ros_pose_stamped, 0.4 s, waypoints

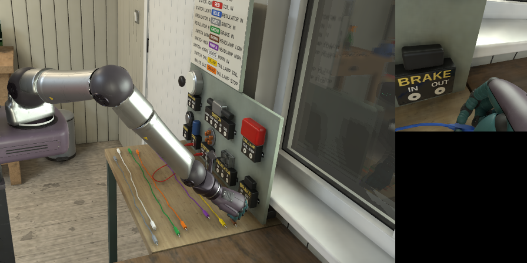R 588 -356 32, 36 29 -88, 68 -73 3, 3, tips 18 28 107, 19 50 108, 7 44 67, -10 41 60, -22 40 55. Base. Camera -78 -1161 742, 49 78 -39, 86 -50 7
pose: {position: {x: 0.5882, y: -0.3556, z: 0.0325}, orientation: {x: -0.903, y: -0.357, z: -0.229, w: 0.072}}
gripper: {position: 0.0035}
thumb: {thumb_x: 0.0181, thumb_y: 0.0283, thumb_z: 0.1067}
index: {index_x: 0.0194, index_y: 0.0500, index_z: 0.1081}
middle: {middle_x: 0.0066, middle_y: 0.0437, middle_z: 0.0674}
ring: {ring_x: -0.0101, ring_y: 0.0410, ring_z: 0.0605}
little: {little_x: -0.0216, little_y: 0.0403, little_z: 0.0547}
base: {forward: 0.0000, left: 0.0000, turn_left: 0.000}

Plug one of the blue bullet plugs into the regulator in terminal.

pose: {position: {x: 0.5305, y: -0.3067, z: 0.0335}, orientation: {x: -0.822, y: -0.527, z: -0.193, w: 0.099}}
gripper: {position: 0.0000}
thumb: {thumb_x: 0.0180, thumb_y: 0.0314, thumb_z: 0.1056}
index: {index_x: 0.0197, index_y: 0.0454, index_z: 0.1059}
middle: {middle_x: 0.0066, middle_y: 0.0437, middle_z: 0.0676}
ring: {ring_x: -0.0101, ring_y: 0.0420, ring_z: 0.0595}
little: {little_x: -0.0213, little_y: 0.0402, little_z: 0.0547}
base: {forward: 0.0001, left: 0.0000, turn_left: 0.000}
